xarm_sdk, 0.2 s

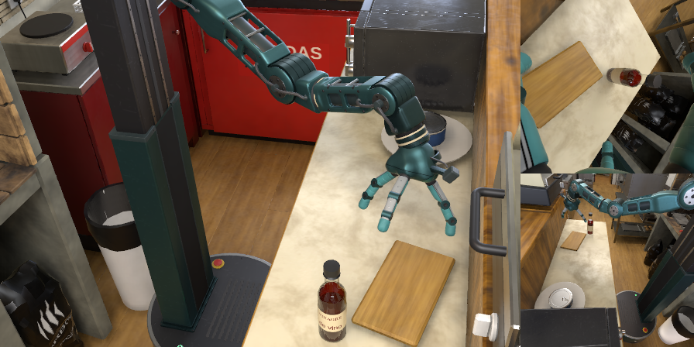R 606 -395 230, -14 -54 -83, -94 -19 28, 148, tips 0 -101 141, 88 51 142, -87 50 142. Camera 655 -1253 1035, -27 74 -62, 96 28 -8
arm.set_servo_cartesian([606.5, -395.1, 229.7, 161.3, -28.6, -69.4])
arm.set_gripper_position(850)
arm.move_thumb(0.0, -101.1, 141.5)
arm.move_index(87.7, 50.6, 141.7)
arm.move_middle(-87.4, 50.5, 141.6)

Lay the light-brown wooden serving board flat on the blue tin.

arm.set_servo_cartesian([607.6, -395.1, 205.8, 161.3, -28.6, -69.4])
arm.move_thumb(0.0, -100.9, 141.1)
arm.move_index(87.6, 51.2, 140.9)
arm.move_middle(-87.5, 51.1, 140.9)
